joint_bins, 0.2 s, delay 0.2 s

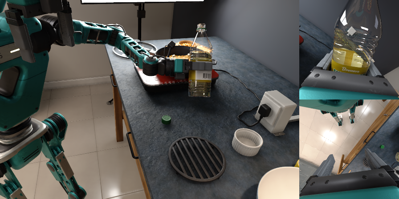R joints 130 12 -80 96 -48 101 -88, 284 20 1266, 0 0 -100, 0 100 0, 94. L joints 2 73 -16 116 -25 -58 -51, 519 489 1086, 88 48 1, 40 -74 55, 79. Torso joints 240. Camera 680 -266 1446, -38 73 -57, 87 49 4

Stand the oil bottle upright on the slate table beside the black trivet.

128 128 128 128 128 128 128 255 106 133 147 133 129 127 156 203 128
